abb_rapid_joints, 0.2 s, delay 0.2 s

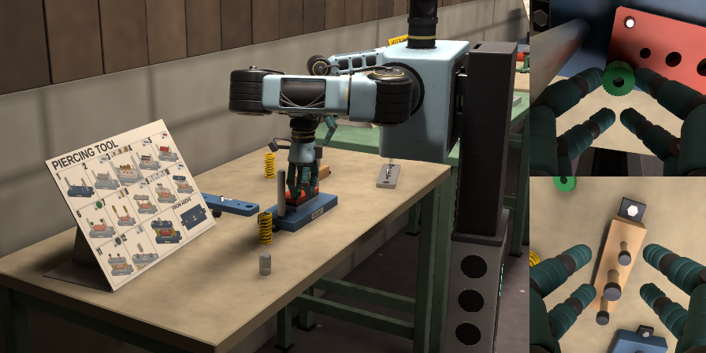R joints 81 82 -88 107 -93 83 18, 423 -399 119, 0 1 -100, -99 -13 0, 38, tips 19 -27 131, 19 27 131, -19 27 131, -19 -27 131. L joints 92 15 -107 113 -94 74 9, 333 -12 85, 0 0 -100, 3 -100 0, 20, tips 19 19 131, 19 -18 131, -19 -10 129, -19 10 129. Torso joints 740. Base. Camera -236 1608 665, 37 -88 -30, -92 -38 -1
T_ROB_R: MoveAbsJ [80.8,81.8,-88.3,107.2,-93.3,83.1,18.0], vmax, fine, tool0;
T_ROB_R: g_MoveTo 38.1;
T_ROB_R: Set_thumb [18.6,-27.3,130.9];
T_ROB_R: Set_index [18.6,27.0,130.9];
T_ROB_R: Set_middle [-18.6,27.0,131.0];
T_ROB_R: Set_ring [-18.6,-27.0,130.8];
T_ROB_L: MoveAbsJ [92.1,15.5,-106.6,112.7,-94.4,74.5,9.2], vmax, fine, tool0;
T_ROB_L: g_MoveTo 20.1;
T_ROB_L: Set_thumb [18.7,18.6,131.2];
T_ROB_L: Set_index [18.6,-17.7,131.4];
T_ROB_L: Set_middle [-18.6,-9.5,129.0];
T_ROB_L: Set_ring [-18.6,9.8,129.0];
Set_torso [739.8];
Set_base [0.0,0.0,0.0];

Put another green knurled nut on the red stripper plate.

T_ROB_R: g_MoveTo 38.6;
T_ROB_R: Set_thumb [18.6,-27.5,130.9];
T_ROB_R: Set_index [18.6,27.3,131.0];
T_ROB_R: Set_middle [-18.6,27.3,131.1];
T_ROB_R: Set_ring [-18.6,-27.3,130.9];
T_ROB_L: MoveAbsJ [91.3,14.5,-106.0,111.4,-94.4,75.0,25.4], vmax, fine, tool0;
T_ROB_L: g_MoveTo 27.7;
T_ROB_L: Set_thumb [18.8,23.1,131.2];
T_ROB_L: Set_index [18.6,-22.2,131.5];
T_ROB_L: Set_middle [-18.6,-13.2,129.1];
T_ROB_L: Set_ring [-18.6,13.6,129.1];
Set_base [0.1,0.1,0.0];
